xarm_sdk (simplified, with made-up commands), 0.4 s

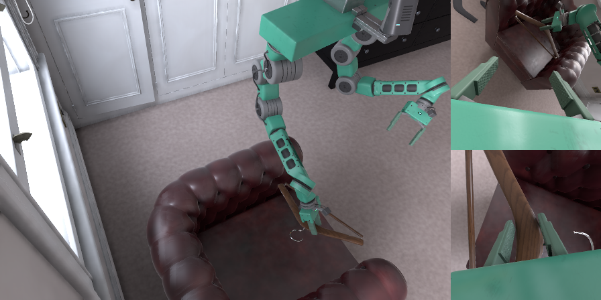R 443 -311 226, 52 9 -85, 43 -88 17, 45. L 374 172 452, 17 -76 -62, -84 -44 30, 104. Base. Camera 739 -1055 1661, -47 37 -80, 57 82 4
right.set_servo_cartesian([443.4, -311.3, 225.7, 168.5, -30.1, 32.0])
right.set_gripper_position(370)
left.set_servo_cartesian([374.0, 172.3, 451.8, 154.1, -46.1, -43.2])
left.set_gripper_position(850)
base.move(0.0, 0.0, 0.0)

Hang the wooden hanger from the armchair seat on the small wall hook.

right.set_servo_cartesian([439.6, -386.6, 295.5, 158.5, -28.9, 39.8])
right.set_gripper_position(292)
left.set_servo_cartesian([374.2, 172.2, 451.8, 154.2, -46.1, -43.2])
base.move(0.0, -0.1, 0.0)
